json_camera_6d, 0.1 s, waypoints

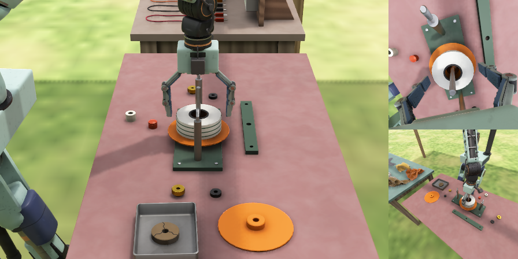R 11 -39 1516, 2 87 50, 100 0 -3, 133. Base. Camera 805, -1 -86 -50
{"arm": {"position": [0.011, -0.039, 1.516], "rotation": [0.021, -0.500, 0.866, 1.000, -0.003, -0.026], "gripper": 0.133}, "base": [0.000, 0.000, 0.000]}

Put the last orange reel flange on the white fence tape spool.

{"arm": {"position": [0.011, -0.094, 1.482], "rotation": [0.021, -0.498, 0.867, 1.000, 0.001, -0.024], "gripper": 0.133}, "base": [0.000, 0.000, 0.000]}
